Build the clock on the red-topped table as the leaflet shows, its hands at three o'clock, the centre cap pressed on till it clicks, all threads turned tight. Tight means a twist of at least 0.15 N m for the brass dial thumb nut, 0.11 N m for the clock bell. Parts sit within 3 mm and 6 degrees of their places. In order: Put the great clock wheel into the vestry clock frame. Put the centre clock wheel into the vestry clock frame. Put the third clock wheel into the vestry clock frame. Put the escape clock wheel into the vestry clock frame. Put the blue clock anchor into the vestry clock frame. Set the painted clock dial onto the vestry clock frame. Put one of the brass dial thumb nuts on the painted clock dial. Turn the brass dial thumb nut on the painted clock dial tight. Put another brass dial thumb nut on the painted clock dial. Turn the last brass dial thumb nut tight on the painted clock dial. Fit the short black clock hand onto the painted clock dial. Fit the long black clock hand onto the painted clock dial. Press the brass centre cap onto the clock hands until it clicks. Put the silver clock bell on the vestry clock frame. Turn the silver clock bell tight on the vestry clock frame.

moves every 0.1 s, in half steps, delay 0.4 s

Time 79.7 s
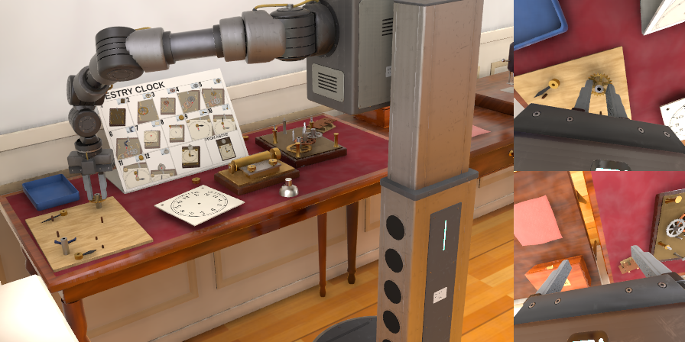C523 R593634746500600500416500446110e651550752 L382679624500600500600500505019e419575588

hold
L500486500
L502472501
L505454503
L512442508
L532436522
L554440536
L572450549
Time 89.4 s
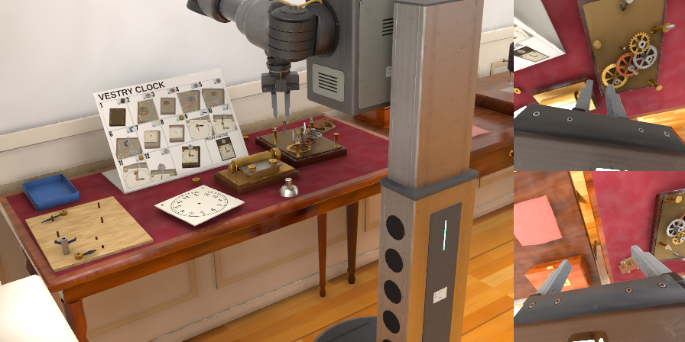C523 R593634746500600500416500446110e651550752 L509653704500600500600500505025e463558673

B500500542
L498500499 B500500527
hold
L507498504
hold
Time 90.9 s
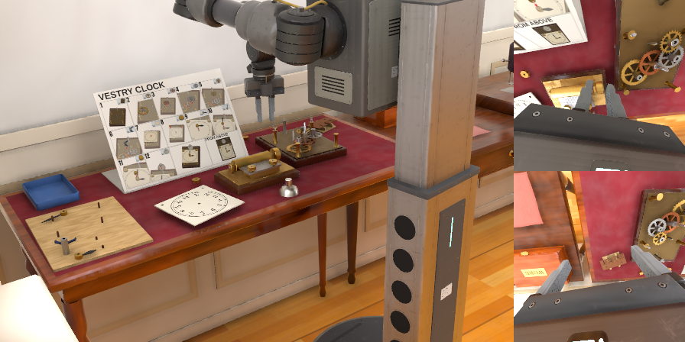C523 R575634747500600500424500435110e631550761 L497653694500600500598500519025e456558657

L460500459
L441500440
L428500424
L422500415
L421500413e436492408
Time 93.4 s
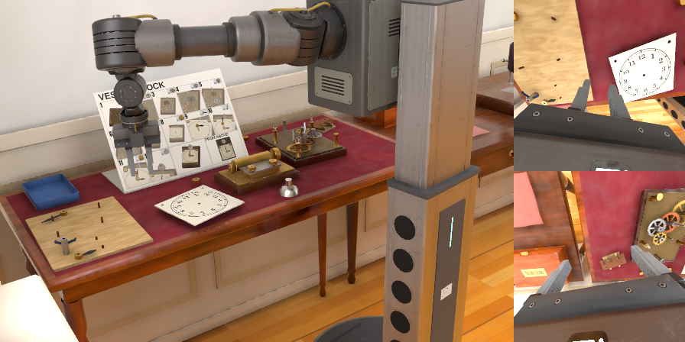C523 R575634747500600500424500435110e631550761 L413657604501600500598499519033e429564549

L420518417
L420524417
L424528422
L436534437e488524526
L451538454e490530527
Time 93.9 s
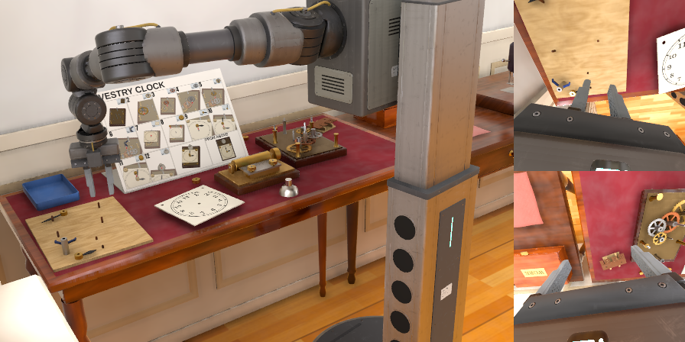C523 R575634747500600500424500435110e631550761 L393660583501600500598499519033e432568543

L474538474
L489532491
L497518501
hold
hold
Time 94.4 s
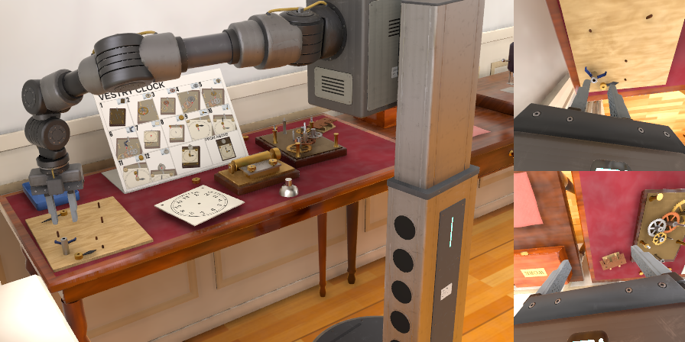C523 R575634747500600500424500435110e631550761 L377668566501600500598499519033e429573548

hold
L501506498
L503514499
L503526499
L502532501502500501500
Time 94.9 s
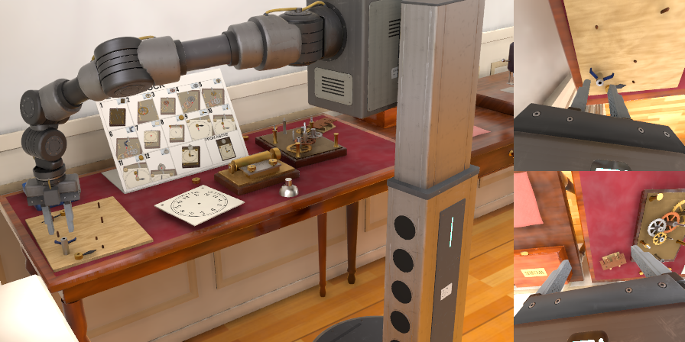C523 R575634747500600500424500435110e631550761 L376672565500600500598500519033e429574549

L501528498
L501518498
L500508500
hold
L500500500
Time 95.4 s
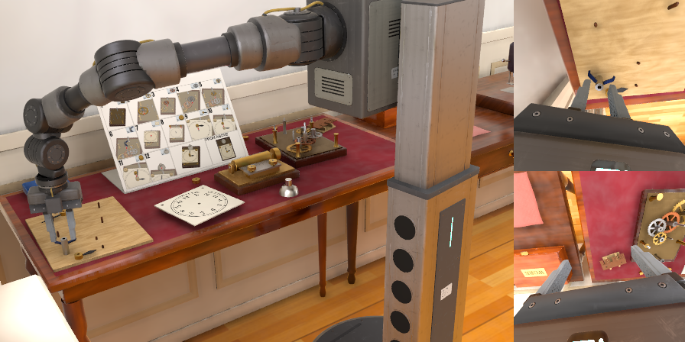C523 R575634747500600500424500435110e631550761 L377678565500600500598500519033e429576550

L500500500500500500467
hold
hold
hold
hold
hold
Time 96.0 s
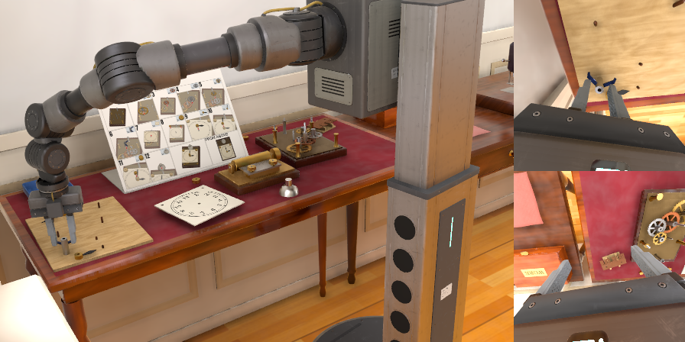C523 R575634747500600500424500435110e631550761 L377679565500600501598500519017e428577551

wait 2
L500486500
L502472501
L506454506500502500500
L515442514500504500500
L534440536500508500500
L552448556498512499500
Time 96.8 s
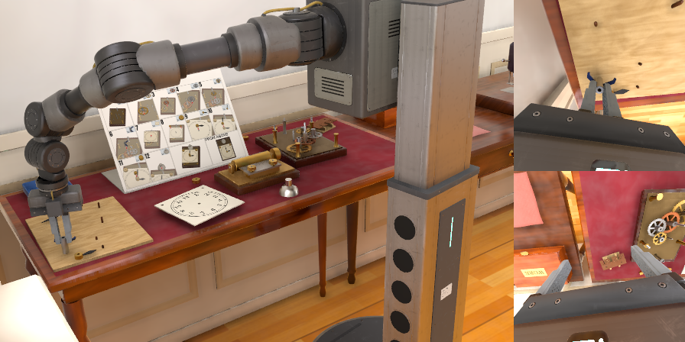C523 R575634747500600500424500435110e631550761 L377677565500600500598500519013e429577550

L567456573498516499500
L573464581500518500500
L577472586501520498500
L577478586501520498500
L579480587501520498500e490486527
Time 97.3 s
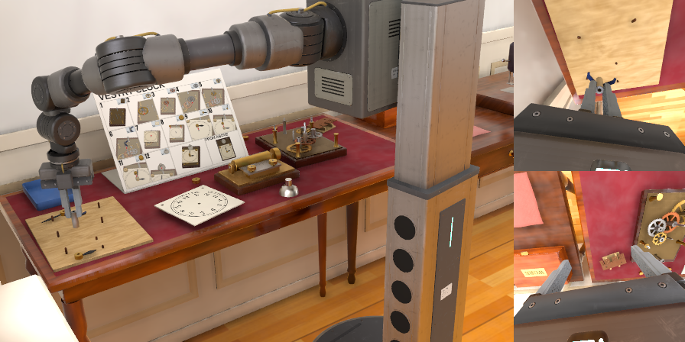C523 R575634747500600500424500435110e631550761 L387663576499600500599501511013e432571542

L581484589499520497500
L582486590499522497500
L582488590501522498500
L581488589501520498500
L581490589501520498500e476482577
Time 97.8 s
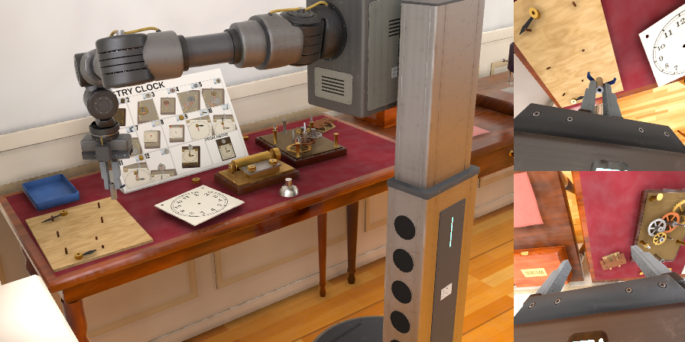C523 R575634747500600500424500435110e631550761 L406657597499600500600501493013e430568546

L581492589499520497500e475478589
L581492589499520497500e479472598
L581494589501520498500e487474608
L579492587500520500500
L581492589500520500500
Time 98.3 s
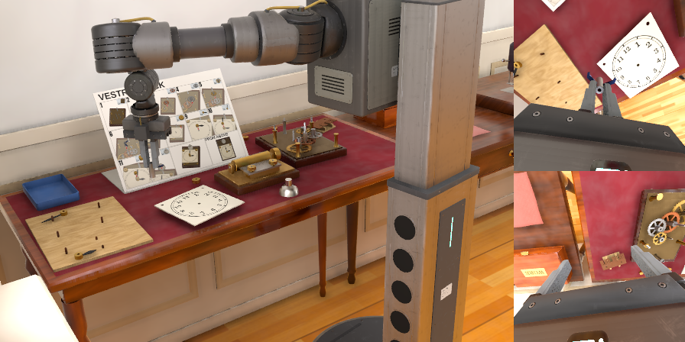C523 R575634747500600500424500435110e631550761 L427654620499600500597501475013e424565564

L580494586501520498500
L580496586501520498500
L579494587500520500500
L579494587500522500500e531490625
L579496587501522498500e538490618
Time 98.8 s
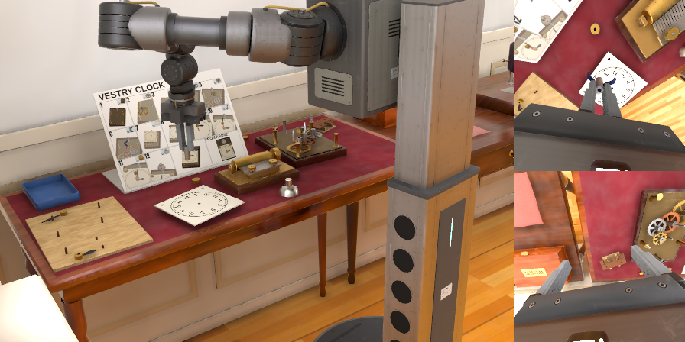C523 R575634747500600500424500435110e631550761 L447652643499600500591501458013e423560593

L581496589501520498500e546490616
L582496587500520500500e558478617
L579496587500520500500e563474608
L579496587500520500500e565484598
L577496586501520498500e570500591
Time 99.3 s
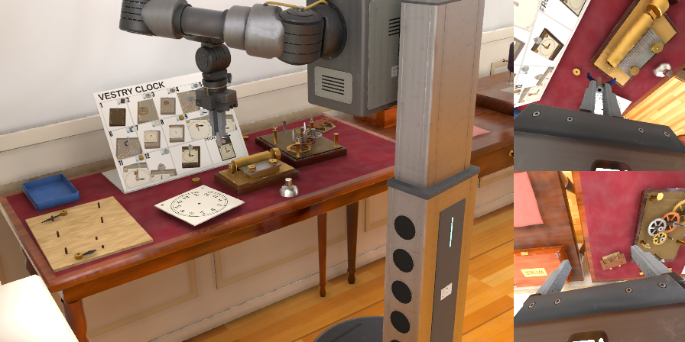C523 R575634747500600500424500435110e631550761 L468651665500600500581500442013e431558624

L579498587503520499500e573502586
L577500586502520501500
L580498586500522500500
L579496587500522500500
L580498586503520499500
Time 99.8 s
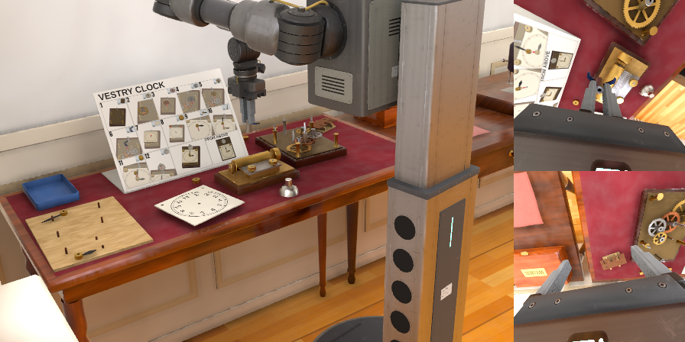C523 R575634747500600500424500435110e631550761 L486650686500600500571500429013e445555645

L578500585503518499500
L573498581503518499500
L559498567502516501500
L544500550502512501500
L523510527
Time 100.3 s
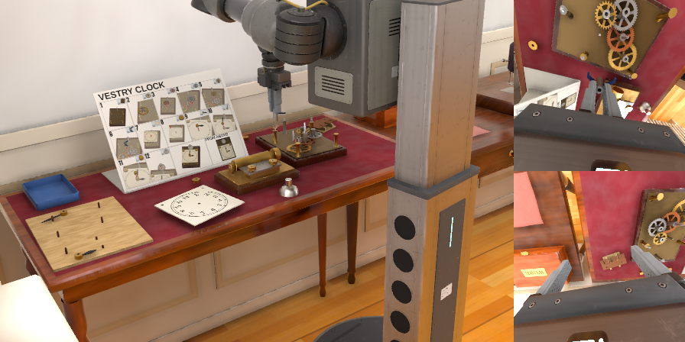C523 R575634747500600500424500435110e631550761 L509650710500600500555500417013e472556668

L506516509
L498514499
hold
hold
L500498500500502500500
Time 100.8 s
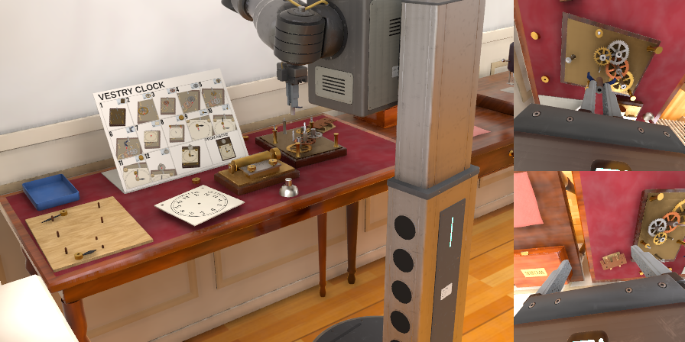C523 R575634747500600500424500435110e631550761 L519652721500600500548500412013e486559674

hold
L500500500
hold
L501506498
L501514498500502500500
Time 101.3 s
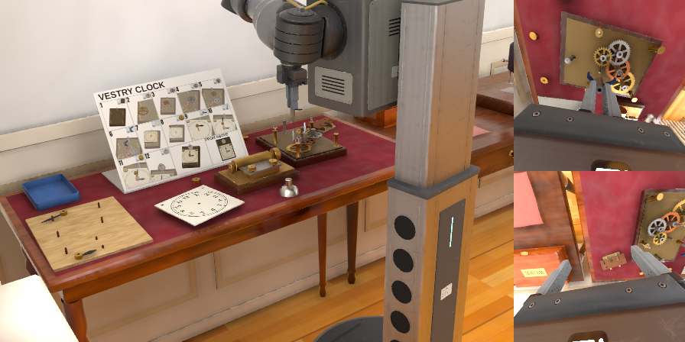C523 R575634747500600500424500435110e631550761 L518653721500600501547501412013e486559674

L500528500500504500500
L500540500
L500542500
L500534500
L500522500
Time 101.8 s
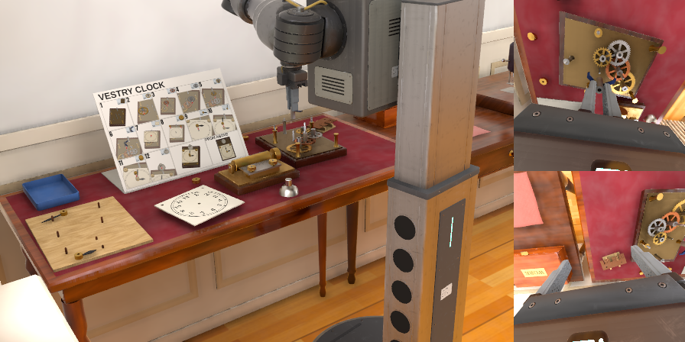C523 R575634747500600500424500435110e631550761 L519656721500600500546500411013e486561675

hold
hold
hold
L500502500
L500506500
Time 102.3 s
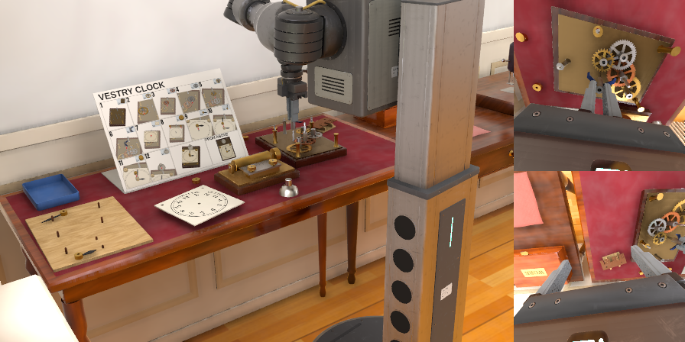C523 R575634747500600500424500435110e631550761 L519663721500600500546500411013e487566675

L500508500
L498510499
L499510497
L501510498
L500512500
L500512500
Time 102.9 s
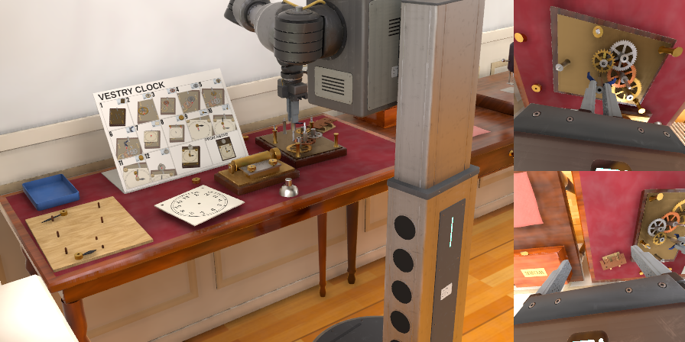C523 R575634747500600500424500435110e631550761 L519665721500600501546500411013e488568676

L500510500
L500510500
L500510500
L500510500
L500510500
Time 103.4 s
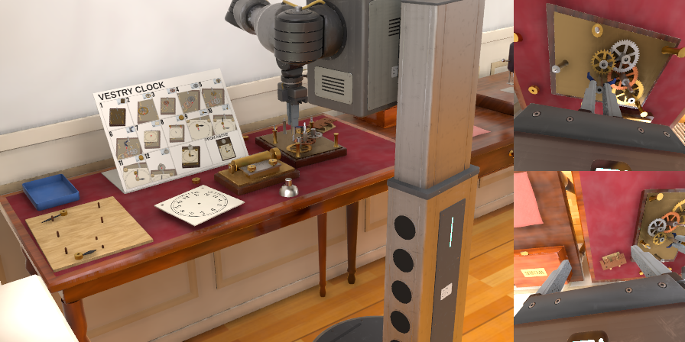C523 R575634747500600500424500435110e631550761 L519668721500600500546500411013e488570676

L500512500
L500512500
L500510500
L500510500
L500510500
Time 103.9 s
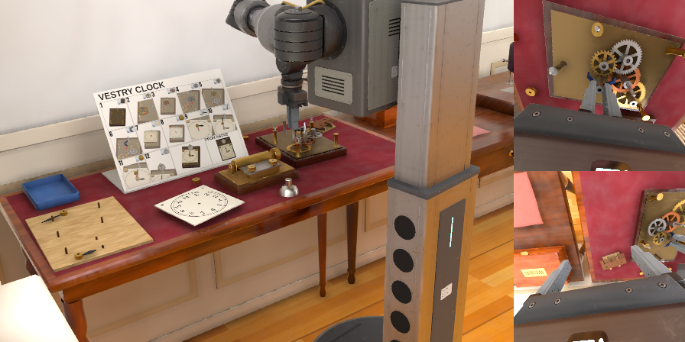C523 R575634747500600500424500435110e631550761 L519670721500600500546500411013e489572676

L500508500
hold
hold
L500500500502500501512
hold
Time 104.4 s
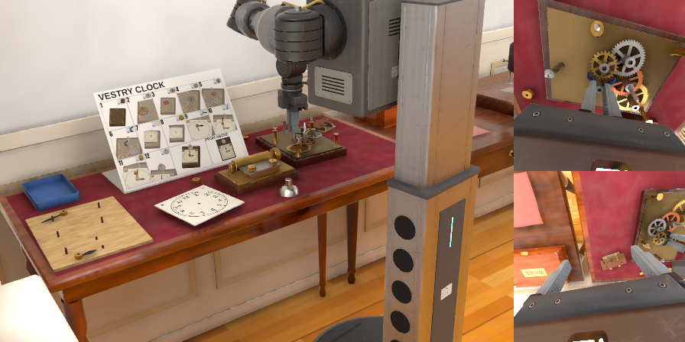C523 R575634747500600500424500435110e631550761 L518673721500600500546500411013e489574676

L500500500500500500500
hold
R498500499500500500460 L500498500
R488500492500496500460e486488500 L500488500
R475500484500492500460e469470499 L498474499
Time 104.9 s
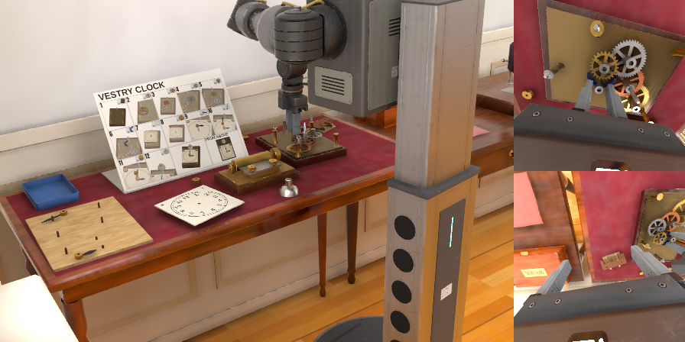C523 R575634747500600500424500435110e631550761 L519673721499600501546501411025e489574676

R453498469500486500460e436458496 L490460493
R433500456500478500463e410466496 L478450486
R416502445500472500500e392476494 L460448474
R406504439500470500500 L443454463
R405504438500470500500 L426462452
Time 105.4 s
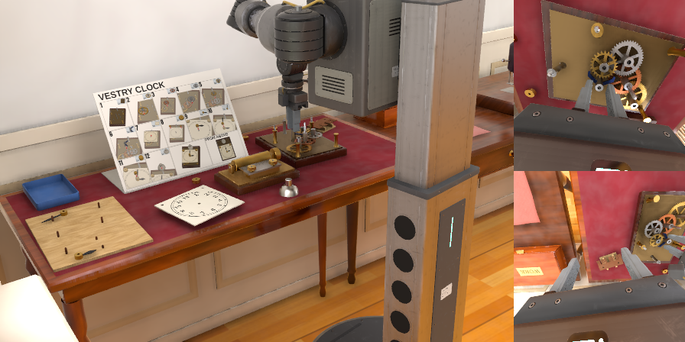C523 R572634745500600500426500432070e628548761 L519670721500600501546501411025e489572676

R405506438500470500500 L416468445
R406510436499470502500 L410476441
R407514437499470502500e390502464 L409482438
R408518440500470500500 L407486437
R408524440502470501500 L407488437
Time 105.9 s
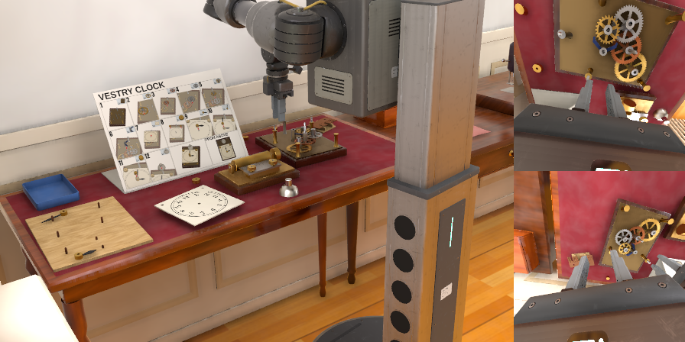C523 R547635729501600500448500415040e594542758 L503658711499600501546501411025e470560667

R413532443501472503500 L406492439
R421538449499474502500 L406492439
R438546460500480500500 L406494439
R453552469500486500500 L408496440497500501500
R472548481501490503500 L413498443
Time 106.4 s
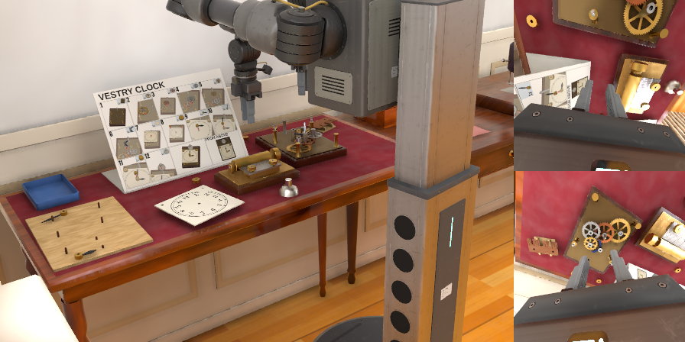C523 R523641713500600500472500404040e566546747 L479654695500600501546501411025e449556650

R488534492 L425498451
R498518499 L445498464
R502506501500500500500 L469498478
L486500488
hold
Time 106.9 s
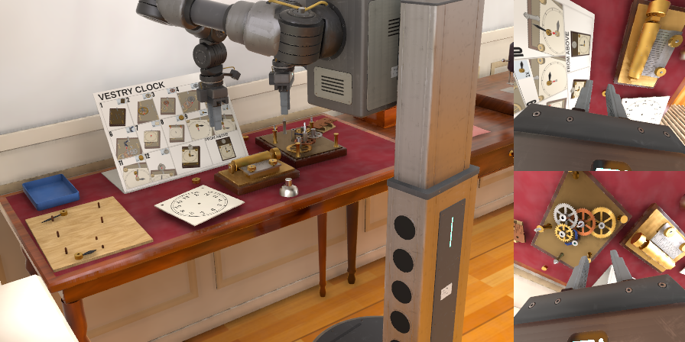C523 R512653706500600500484500401040e554555740 L456653680500600500546500411025e435554631

hold
hold
B500500501
B500500508
B500500521
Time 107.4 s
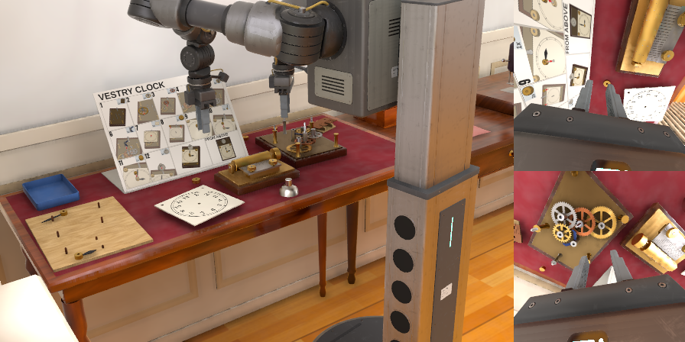C523 R512653706500600500484500401040e554556740 L451653677500600500546500411025e433554627

B500500536
R496500495 L496500495 B500500549
B500500560
B500500567
B501500570
R500498500 B501500571
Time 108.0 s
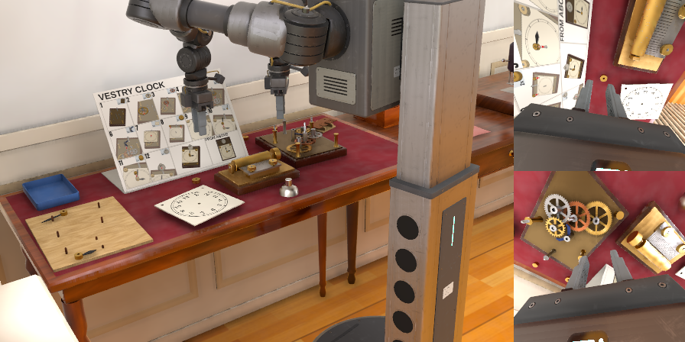C523 R505653701500600500492500400040e542556737 L447653668500600500553500415025e433554613

L500500500 B500500567
B500500562
B500500551
B500500539
R502500503 B500500525
